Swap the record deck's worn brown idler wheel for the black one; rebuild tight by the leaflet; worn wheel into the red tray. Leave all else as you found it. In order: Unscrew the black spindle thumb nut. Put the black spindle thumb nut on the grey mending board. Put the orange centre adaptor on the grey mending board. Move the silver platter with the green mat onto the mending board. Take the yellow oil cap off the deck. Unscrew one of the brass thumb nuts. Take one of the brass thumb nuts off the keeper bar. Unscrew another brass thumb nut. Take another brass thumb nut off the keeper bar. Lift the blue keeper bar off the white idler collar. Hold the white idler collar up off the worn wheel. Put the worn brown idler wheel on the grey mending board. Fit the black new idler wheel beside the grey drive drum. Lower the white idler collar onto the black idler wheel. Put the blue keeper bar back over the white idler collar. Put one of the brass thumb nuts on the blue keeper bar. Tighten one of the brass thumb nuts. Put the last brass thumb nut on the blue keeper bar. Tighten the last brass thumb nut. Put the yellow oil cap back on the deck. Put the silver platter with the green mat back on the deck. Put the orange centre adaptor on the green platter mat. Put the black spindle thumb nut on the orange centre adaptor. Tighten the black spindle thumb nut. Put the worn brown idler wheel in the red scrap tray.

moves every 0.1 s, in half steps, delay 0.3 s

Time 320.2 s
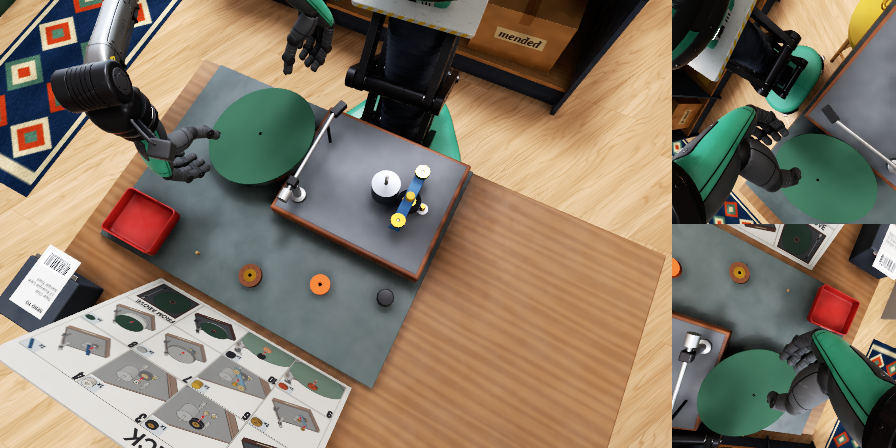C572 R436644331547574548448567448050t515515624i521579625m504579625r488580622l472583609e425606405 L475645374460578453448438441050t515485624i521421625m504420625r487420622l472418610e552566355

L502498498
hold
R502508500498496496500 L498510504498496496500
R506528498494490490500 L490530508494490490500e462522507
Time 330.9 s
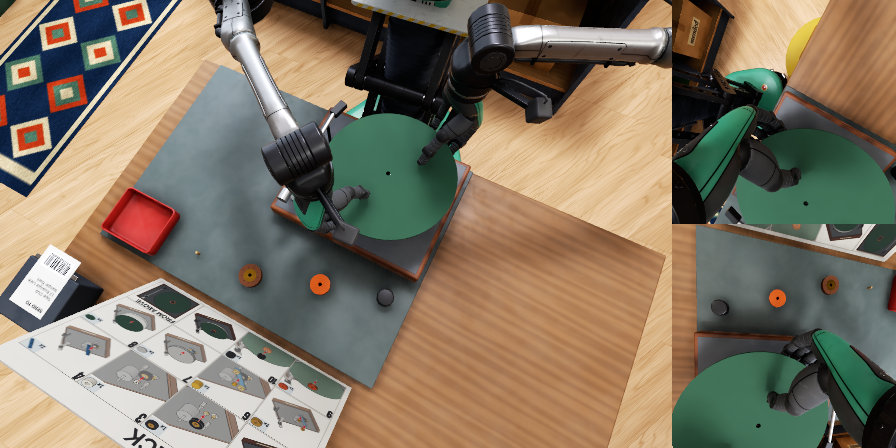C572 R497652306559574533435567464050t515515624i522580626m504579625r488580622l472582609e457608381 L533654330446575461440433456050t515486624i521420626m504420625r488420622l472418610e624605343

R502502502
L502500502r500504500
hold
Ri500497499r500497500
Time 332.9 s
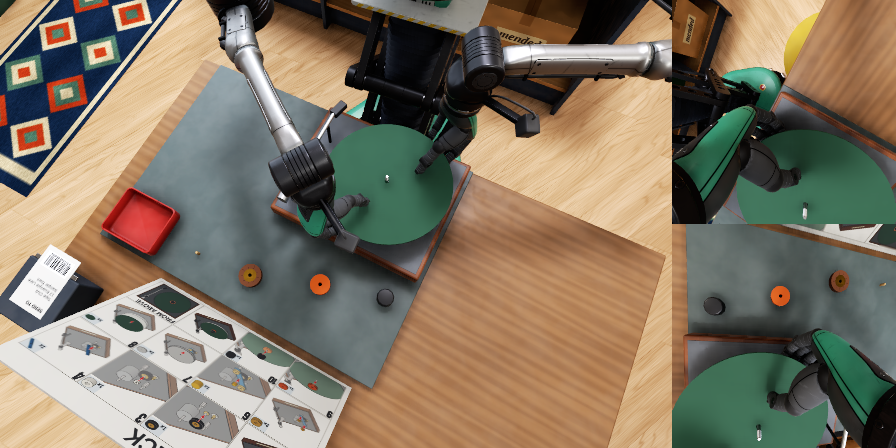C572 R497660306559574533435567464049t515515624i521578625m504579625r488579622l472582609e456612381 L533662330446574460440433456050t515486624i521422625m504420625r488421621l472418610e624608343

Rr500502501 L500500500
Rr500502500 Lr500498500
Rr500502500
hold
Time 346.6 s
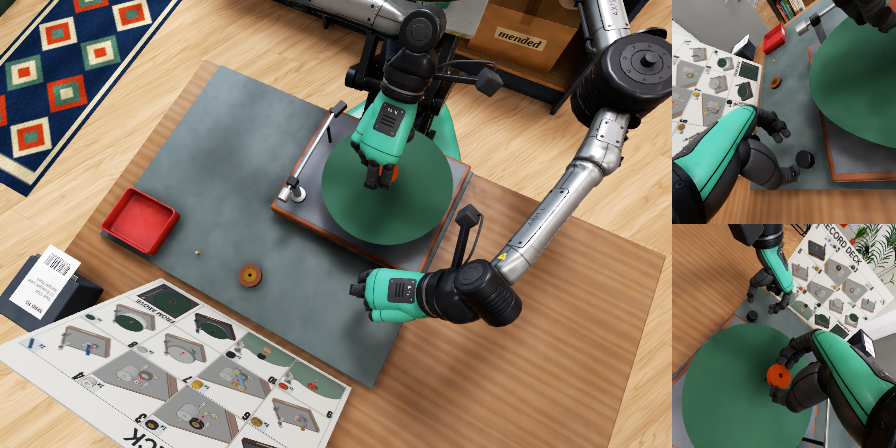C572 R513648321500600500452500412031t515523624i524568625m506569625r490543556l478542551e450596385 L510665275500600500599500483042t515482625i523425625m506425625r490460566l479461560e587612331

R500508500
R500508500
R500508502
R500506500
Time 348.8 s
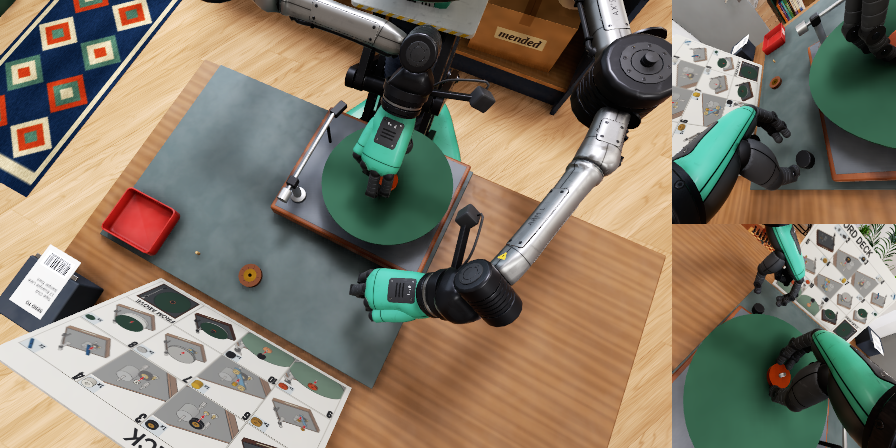C572 R513656321500600500452500412031t515523625i524569625m506569625r490543556l478542551e450599384 L510667275500600500599500483042t515482625i523425625m506425625r490460566l479461560e587614331

R500500502t500497500i500503500m500503500 L500530500500500500500
R500490502t500491500i500509500m500507500r500498504l500498503 L500520500
R500480500t500491500i499510500m500507500r500499503 L500516500
R500468500t500495500i500506500r500498507l501498506 L500514500
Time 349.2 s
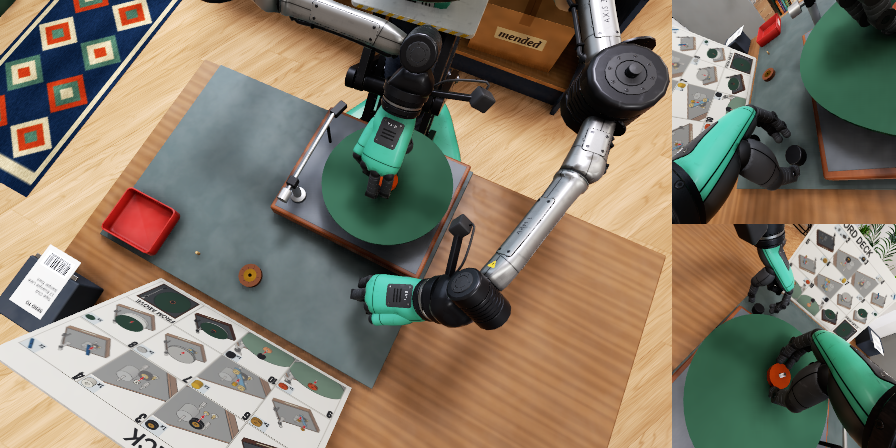C572 R513656321500600500452500412035t515521625i524570625m506571625r490543556l478542551e450599384 L510675274500600501599500484042t515482625i523425625m506425625r490460566l479461560e585617331

R498460500t500500499i500501500l501500504 L500512500
R492444502t500502500r500500504l501500502 L500508500
R480434503t500501500i500499500r500500502l500500502e490478510
R452442508500502502500r500500502e467484523
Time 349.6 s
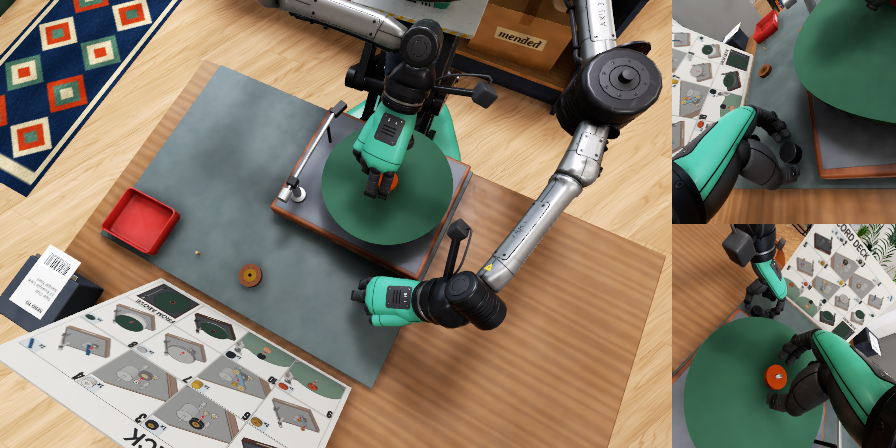C572 R513651321500600500452500412051t515513625i524580625m506579625r490541561l478540555e450597385 L510679274500600500599500483042t515482625i523425625m506425625r490460566l479461560e584619331

R420460513500506502500l500500502 L500498502
R400480515500506500500
R394494515500506500500r500499501
R394500515502506500500l500499501
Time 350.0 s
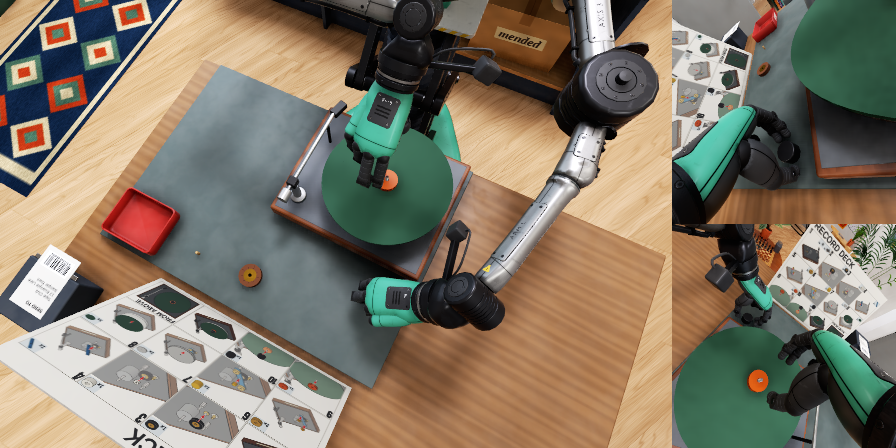C572 R506639322499600500451500413050t515515624i524579625m506579625r490541565l478540558e444593390 L510680274500600500599500484042t515482625i523425625m506425625r490460566l479461560e584619332

R396500515502508500500
R396500517500508500500
R396500517500506500500
R394500515500506500500l501500500
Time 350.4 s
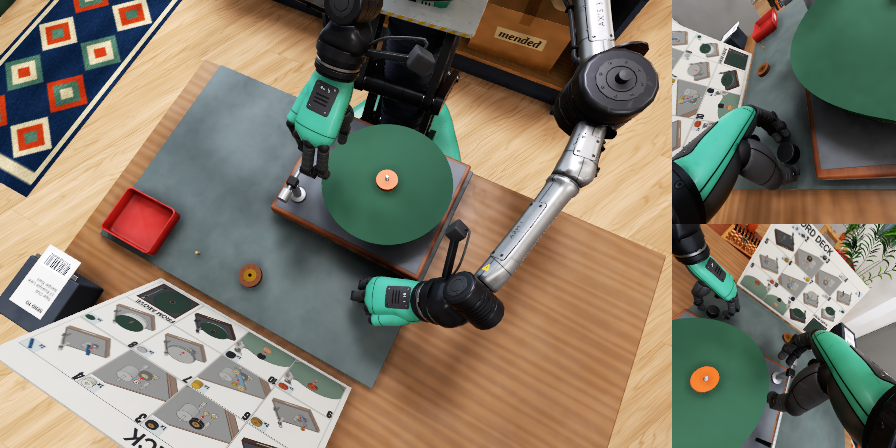C572 R485638325500600500447500415050t515515624i524579625m506579625r490540566l478539559e430594401 L510680274500600500599500483042t515482625i523425625m506425625r490460566l479461560e584619332

R394498515500508502500
R394498515500508502500
R396500515500506500500
R404500515500506500500
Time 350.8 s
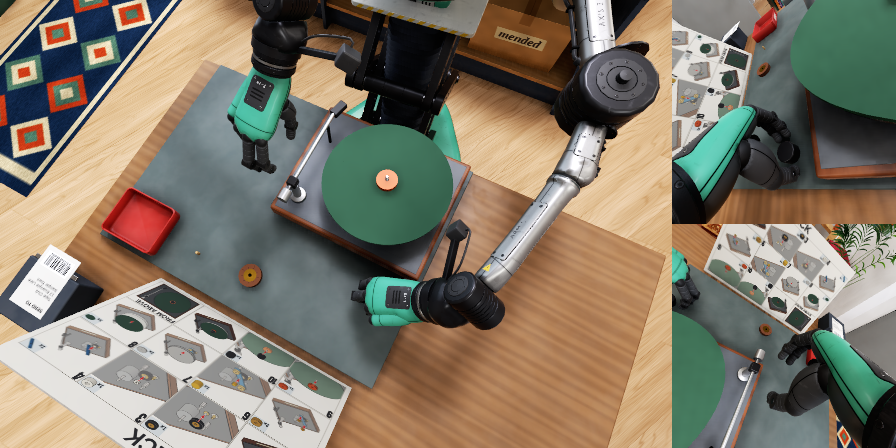C572 R463638328500600500443500418050t515515624i524579625m506579625r490540566l479539560e420597415 L510680274500600500599500484042t515482625i523425625m506425625r490460566l479461560e584619332

R414500513500506500500
R434498510
R454500507500502502500
R476498503500502502500
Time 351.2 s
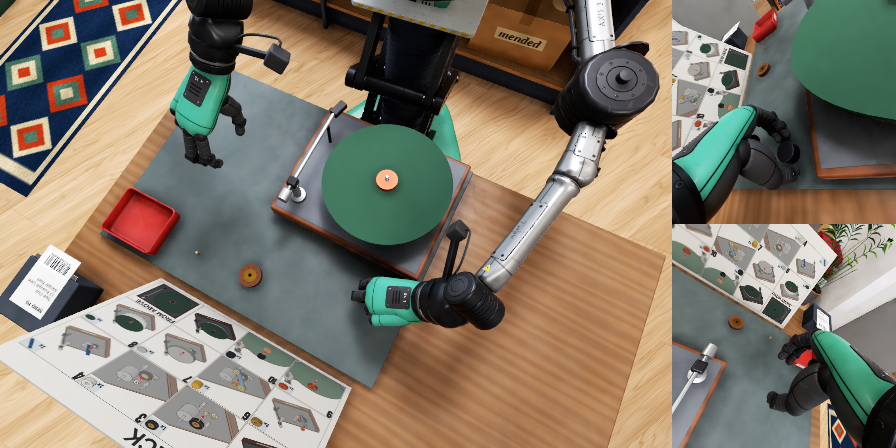C572 R444638331500600500439500420050t515515624i524579625m506579625r490540566l479539560e415599424 L510680274500600500599500484042t515482625i523425625m506425625r490460566l479461560e584619332

hold
hold
hold
hold
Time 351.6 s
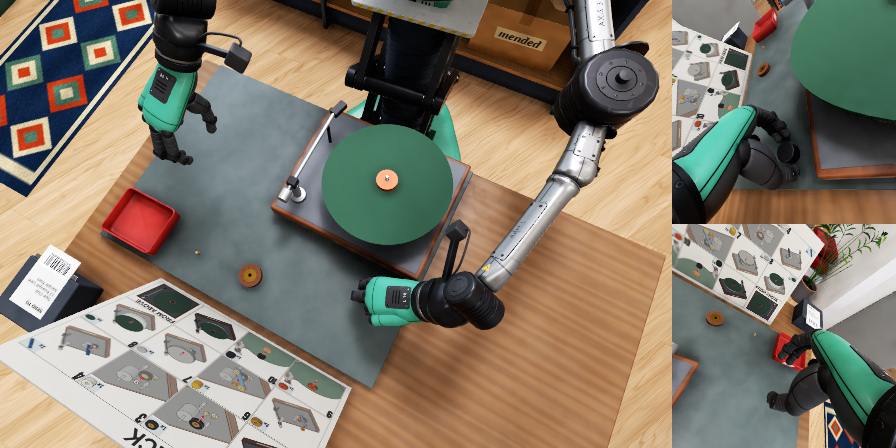C572 R434638332500600500438500422050t515515624i524579625m506579625r490540566l479539560e413600429 L510680274500600500599500484042t515482625i523425625m506425625r490460566l479461560e584619332

R500500502 Lt500496500i500502500m500502500
Lt500494500i500504500m500505500
Lt500494500i500504500
Lt500495500i500504500m500505500
Lt500496500i500504500m500505500
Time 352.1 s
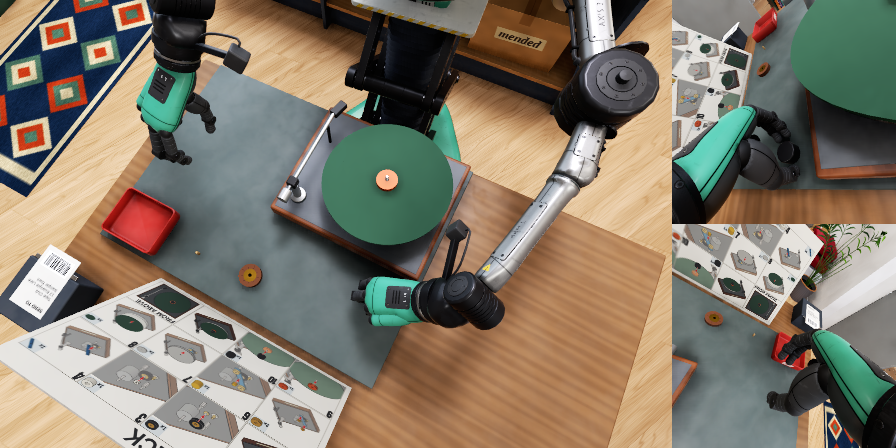C572 R434638332499600500438500422050t515515624i524579625m506579625r490540566l479539560e413600429 L510680274500600500599500483039t515480625i523426625m506426625r490460566l479461560e584619332

Lt500496500i500504500m500505500
Lt500500499i500504500m501500500
Li500505500m500499500
Lt500496499i500501500m500502499
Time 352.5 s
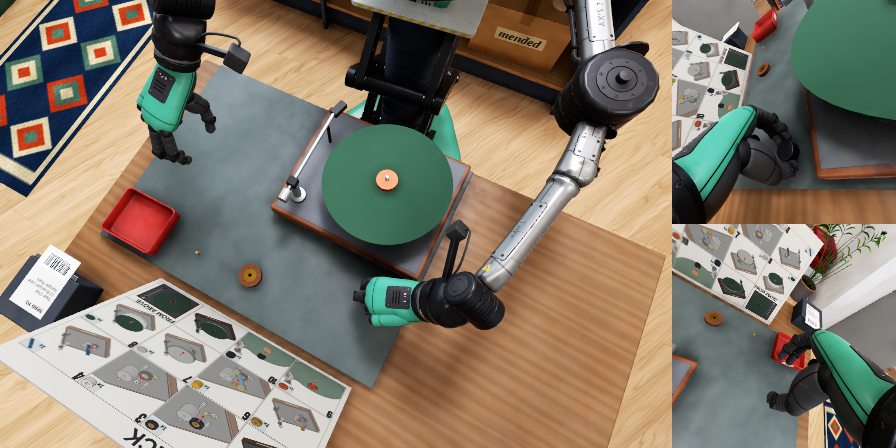C572 R434638332499600500438500422050t515515624i524579625m506579625r490540566l479539560e413600429 L510680274500600500599500483028t515474625i523431625m506432625r490460566l479461560e584619332

Lt501489498i500502499m500505498r500500498l500500498
L500498500t501488498i499502499m500506499r500500497l501500497
L500492500t501491498i499503499m500505499r500500497
L500484500t501490498i499505499m500506498r500500497l501499497
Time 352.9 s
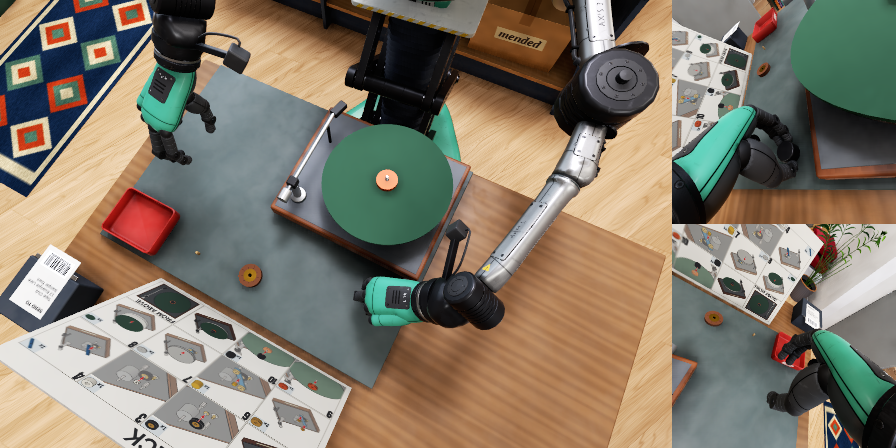C572 R434638332499600500438500422050t515515624i524579625m506579625r490540566l479539560e413600429 L510680274500600500599500483026t515474624i524433626m506432625r490460566l479461560e584619332

L500480500t501489498i500506499m499507498r500500497
L500476500r500500497l500500498
L500466502r500500497l500500498
L500452502t500489497l500500498
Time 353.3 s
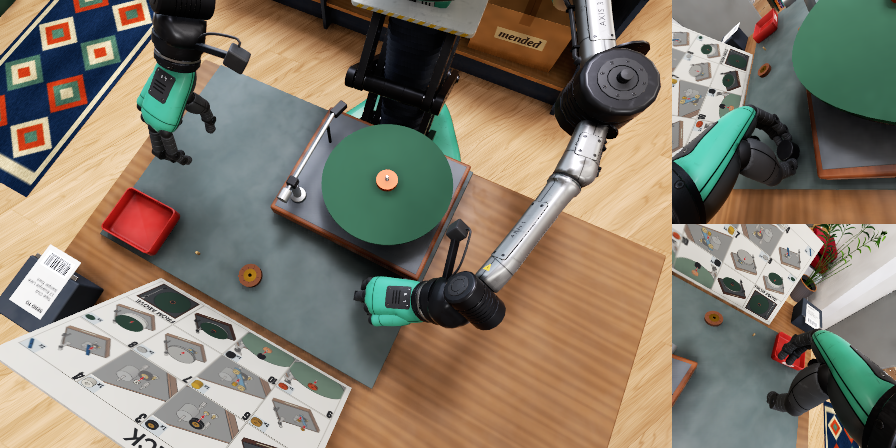C572 R434638332499600500438500422050t515515624i524579625m506579625r490540566l479539560e413600429 L510678274500600500599500483025t516472624i523433625m507433625r490460562l479460556e585618332

L500430502r500499497l500499498
L500410502
L500398510
L501400522r499499499l500499498e520448501
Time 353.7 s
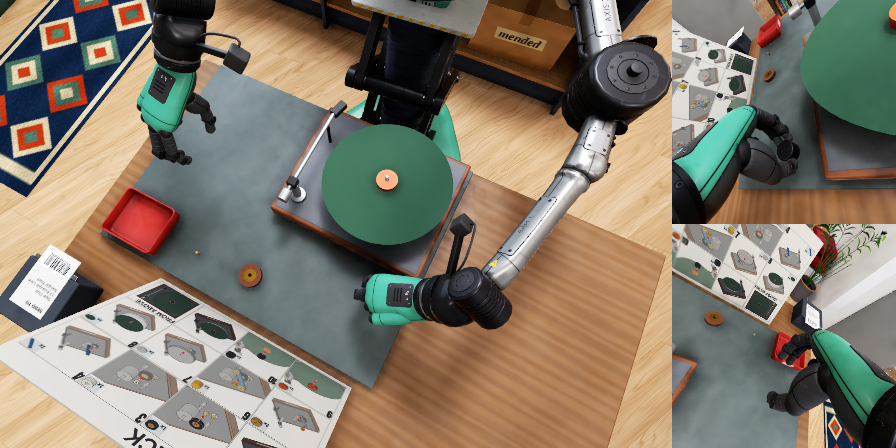C572 R434638332499600500438500422050t515515624i524579625m506579625r490540566l479539560e413600429 L510670274500600500599500484024t516472624i524434625m506433626r490460559l479460553e586613331

L502420550
L504448576
L507476586t500487497i499506498m500507497r500499499
L505492584t500485496m500508497
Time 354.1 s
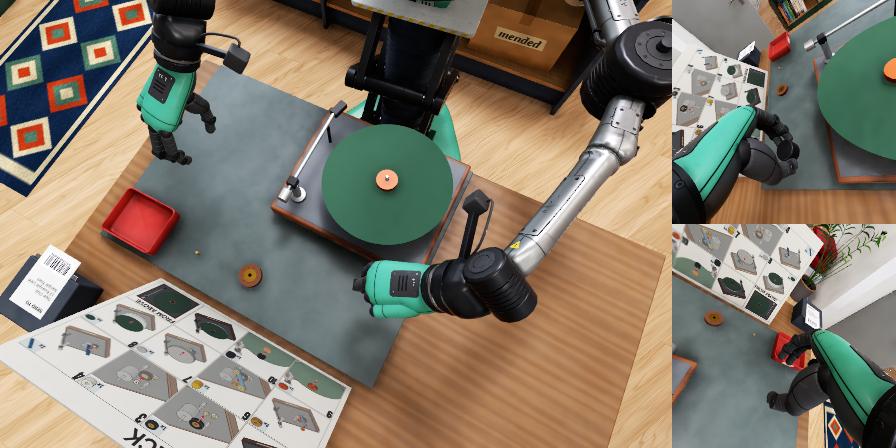C572 R434638332499600500438500422050t515515624i524579625m506579625r490540566l479539560e413600429 L510650277500600500599500484024t516472624i524434625m506433626r490459557l478459551e592604332

L503500580t500484496i498507498m500509497r500499499
L503502580t500484495
L505502580i499507498
L505502580r500499500
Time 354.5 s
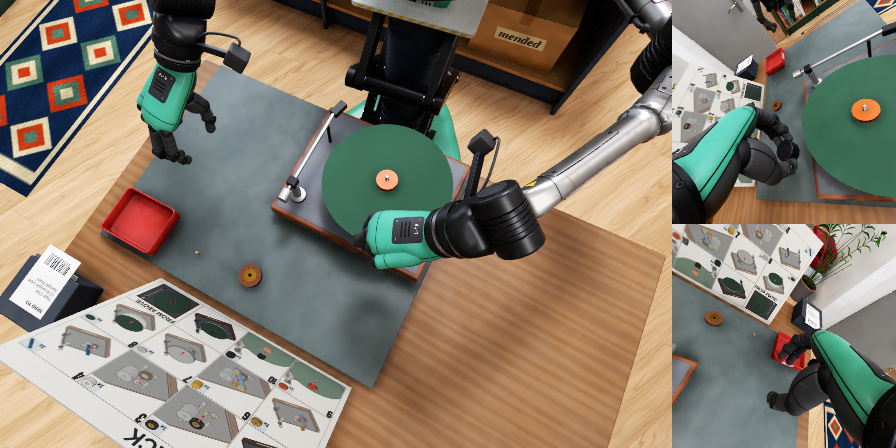C572 R434638332499600500438500422050t515515624i524579625m506579625r490540566l479539560e413600429 L511646292500600500599500484024t515472624i524434625m506433625r490458556l478459551e602602334

L505502580
L504500576
L502500564
L502500548
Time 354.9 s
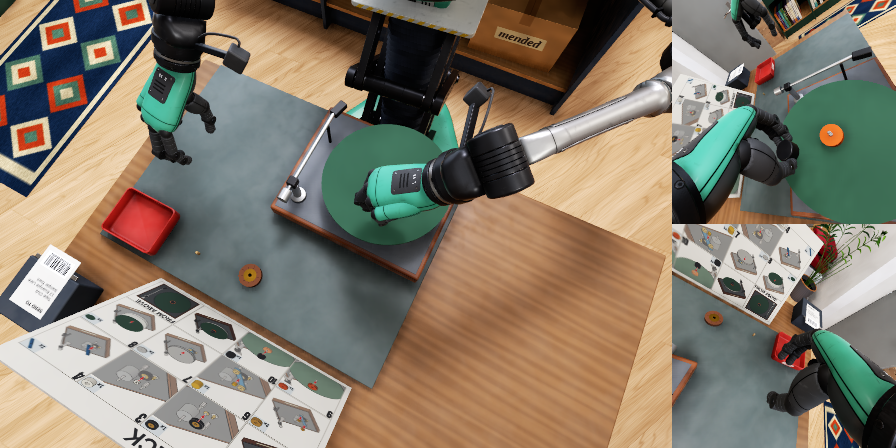C572 R434638332499600500438500422050t515515624i524579625m506579625r490540566l479539560e413600429 L512646311500600500599500484023t515472624i524434625m506433625r490457556l478458551e614601338

L501500526
Lt500490498i499504499m500507497
hold
hold
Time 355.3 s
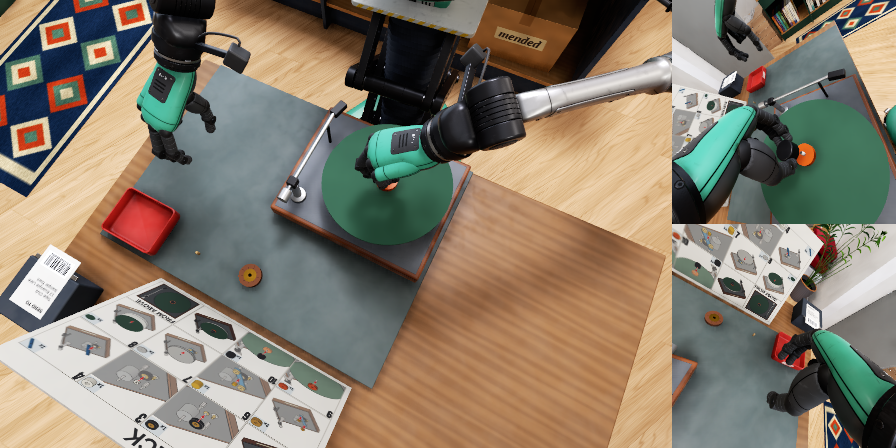C572 R434638332499600500438500422050t515515624i524579625m506579625r490540566l479539560e413600429 L513646322500600500599500484023t515472624i524434625m506433625r490457556l478458551e617601340

Lt500488497m501506498
L500500500
L500508500
L502516500
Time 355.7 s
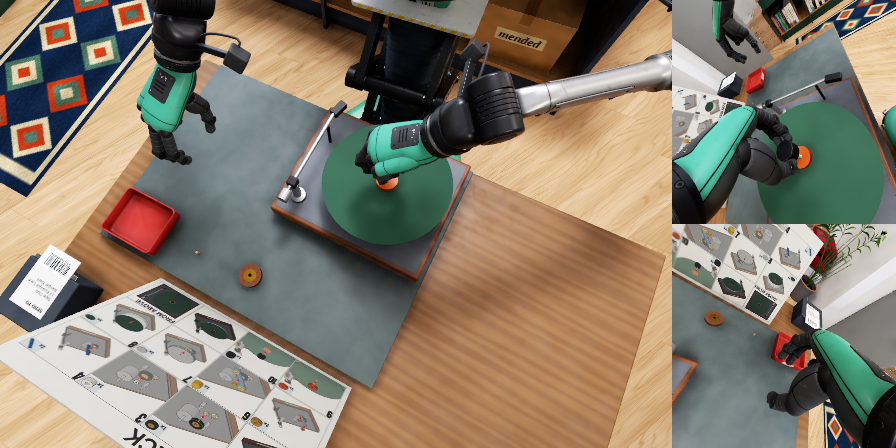C572 R434638332499600500438500422050t515515624i524579625m506579625r490540566l479539560e413600429 L513646323500600500599500484024t515473624i523434625m506434625r490457556l478458551e617601340

L502520500
L500518500
L500516500
L500512500
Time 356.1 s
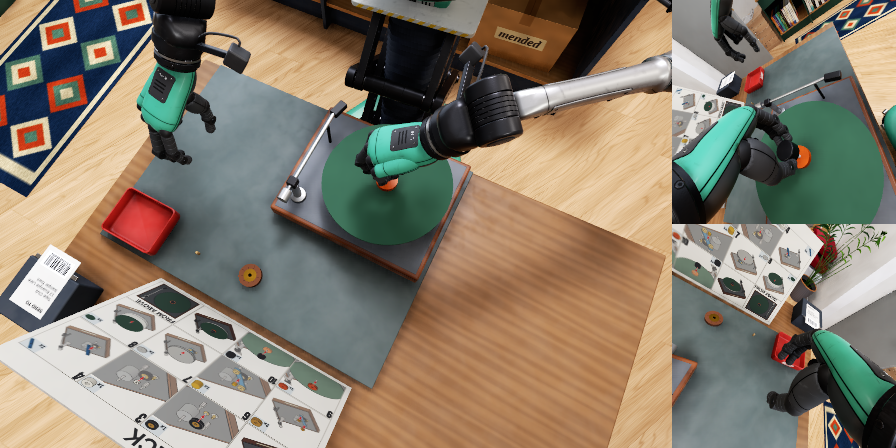C572 R434638332499600500438500422050t515515624i524579625m506579625r490540566l479539560e413600429 L513649323501600500599500484024t515473624i523434625m507433625r490457556l478458551e617602340

L500510500
L500508500
L500508502
L500508502
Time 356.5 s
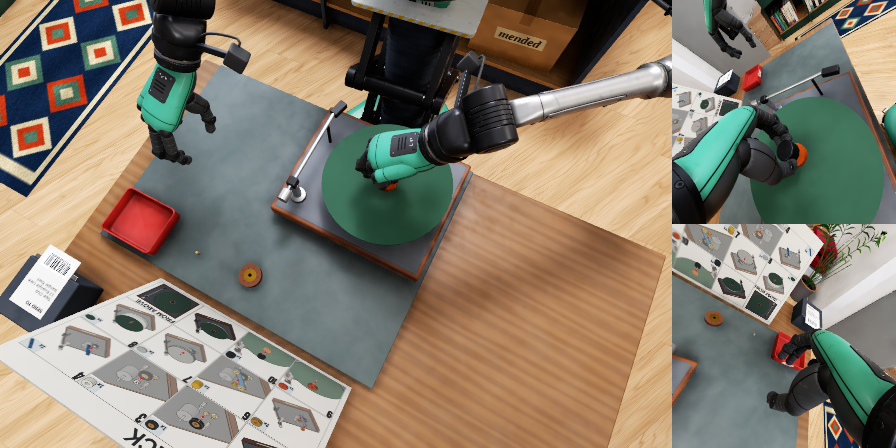C572 R434638332499600500438500422050t515515624i524579625m506579625r490540566l479539560e413600429 L513651323500600500599500484024t515473624i523434625m507433625r490457556l478458551e617603340

L500508500
L500508500
hold
Lt501487497i499505499m499507498
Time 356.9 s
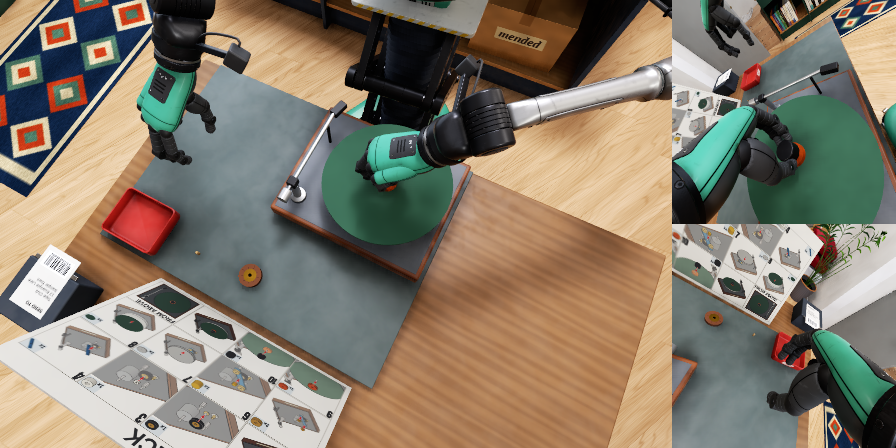C572 R434638332499600500438500422050t515515624i524579625m506579625r490540566l479539560e413600429 L513654323500600500599500484024t515472624i523434625m507433625r490457556l478458551e617603339

Lt501485496m499508497
Lt502483495i499506498
L502502500500508500500m500509497
L502502498500544500500
L500502498500582498500e447508476
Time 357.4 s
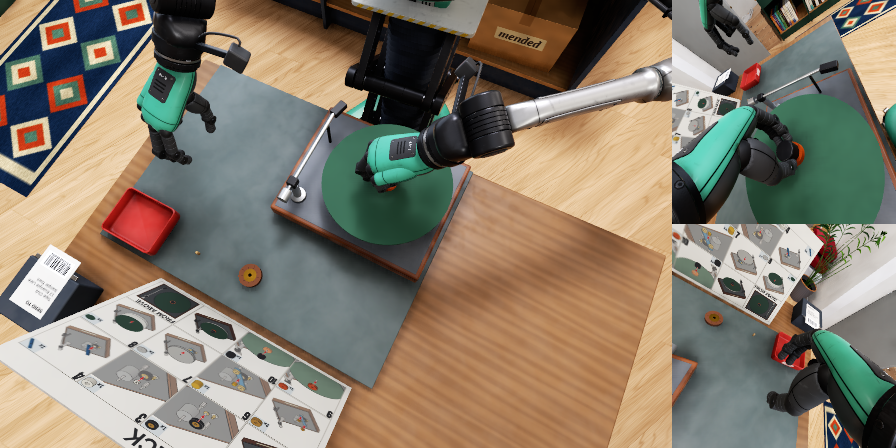C572 R434638332499600500438500422050t515515624i524579625m506579625r490540566l479539560e413600429 L513654323500600500599500484024t515472624i523434625m506434625r490457556l478458551e617603339

L500502500500604498500
L500502500500610500500t499485496i499507499
L500502500500612500500
L498504500498612498500
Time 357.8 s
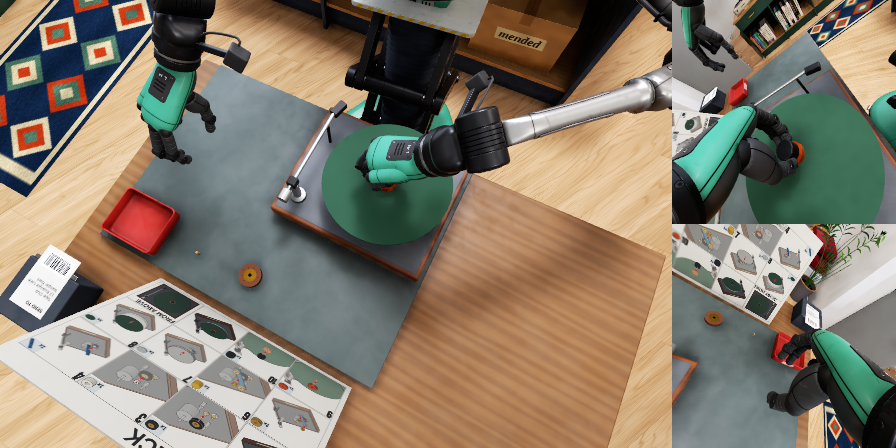C572 R434638333499600500437499422050t515515624i524579625m506579625r490540566l479539560e413600429 L513654323500600500585500448023t516472624i523434625m506433625r490457556l478458551e608605336

L498504500498610498500
L498504500500610498500
L496504500500612498500e404470505
L494502502498612498500e412442513
